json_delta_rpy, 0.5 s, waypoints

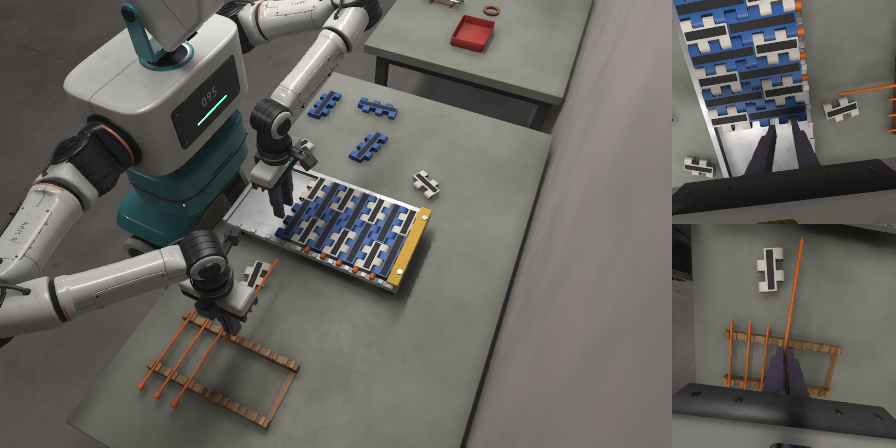R 349 -304 936, 0 0 -100, 100 2 0, 5. L 298 -11 956, 0 0 -100, 1 -100 0, 29. Base. Camera 716 -577 1827, -27 53 -80, 90 45 0

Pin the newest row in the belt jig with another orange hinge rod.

{"right": {"position": {"x": 0.2, "y": -0.5, "z": -0.1}, "rotation": {"roll": 0.2, "pitch": 0.2, "yaw": 0.0}, "grip": 0.00}, "left": {"rotation": {"roll": 0.0, "pitch": -0.1, "yaw": 0.0}}, "base": {"forward": -19.5, "left": 0.0, "turn_left": 0.0}}
